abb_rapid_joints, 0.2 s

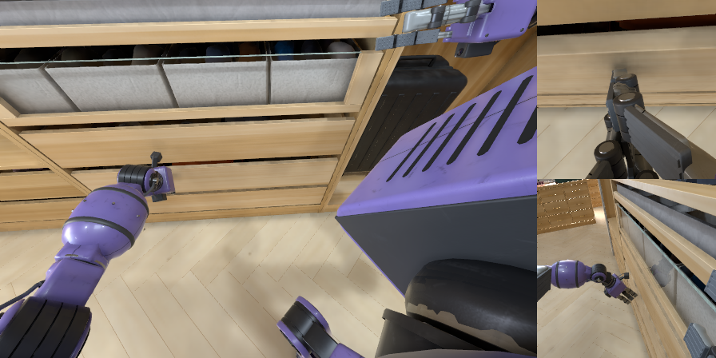R joints -23 42 86 116 -29 67 -40, 354 -480 618, 81 56 -20, 48 -81 -34, 128. L joints 95 19 -54 50 -140 48 18, 800 -137 108, 44 -30 -85, -56 -83 0, 0. Torso joints 137. Camera 240 -54 743, 38 -44 -81, -75 -66 0
T_ROB_R: MoveAbsJ [-22.8,42.1,86.5,116.5,-29.4,67.1,-39.8], vmax, fine, tool0;
T_ROB_R: g_MoveTo 127.9;
T_ROB_L: MoveAbsJ [95.2,18.6,-53.6,50.2,-140.4,48.2,18.0], vmax, fine, tool0;
T_ROB_L: g_MoveTo 0.0;
Set_torso [137.2];

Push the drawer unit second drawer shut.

T_ROB_R: MoveAbsJ [-22.8,42.0,86.5,116.5,-29.3,67.1,-39.8], vmax, fine, tool0;
T_ROB_L: MoveAbsJ [93.3,21.5,-53.7,56.8,-141.9,50.5,20.6], vmax, fine, tool0;
T_ROB_L: g_MoveTo 37.0;
